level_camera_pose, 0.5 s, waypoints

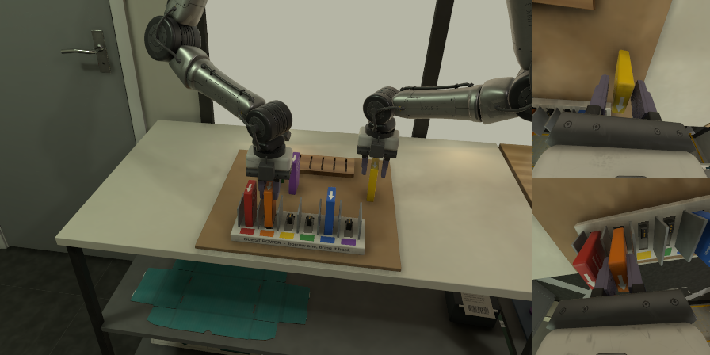R 2 572 837, 0 100 0, 98 0 -17, 19. L 268 597 968, 0 100 0, 97 0 -26, 37. Base. Camera 692, -1 54 84, 100 1 0
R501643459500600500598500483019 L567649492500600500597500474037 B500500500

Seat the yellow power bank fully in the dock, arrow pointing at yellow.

R501646459500600500598500483000 L567649492500600500597500474000
